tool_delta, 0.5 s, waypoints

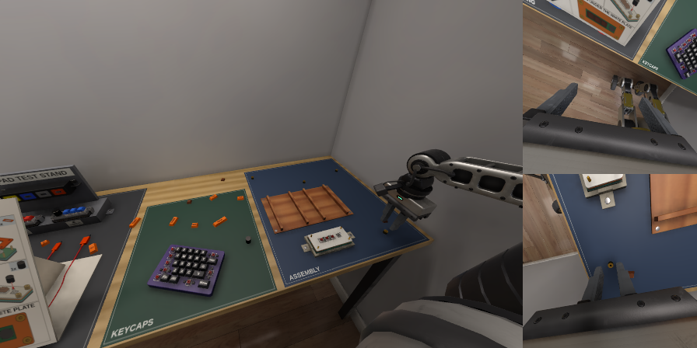R 389 426 345, 0 100 0, -28 0 96, 24. L -398 223 -13, 0 100 0, 88 0 48, 110. Base. Head -29 36. Camera 1303, 0 58 81, 100 0 0

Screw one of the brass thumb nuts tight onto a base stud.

R489498500500499500500 L500500500 B500500500 E500500
